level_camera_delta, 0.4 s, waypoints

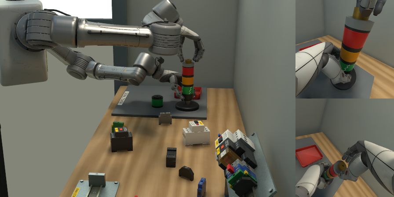R 170 424 1793, 0 100 0, 97 0 24, 41, tips 14 22 134, 25 79 136, 6 79 135, -11 80 131. L 168 588 1794, 49 72 -49, -70 0 -71, 48, tips 13 -18 134, 25 -82 136, 6 -83 135, -11 -83 131. Base. Camera 656, 0 32 95, 100 1 0

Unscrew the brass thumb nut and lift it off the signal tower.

R500503500500500500501t500500500i500500500m500500500r500501500 L500500500500500500481t501485497i500510498m500506499r500507500 B500500500
